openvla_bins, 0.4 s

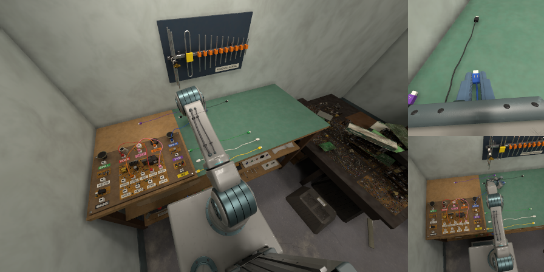R 10 -203 1055, 58 -5 81, 69 56 -46, 13. Base. Camera 745, 0 -62 -78

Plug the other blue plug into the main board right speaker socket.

121 128 114 130 114 148 0 128 128 128
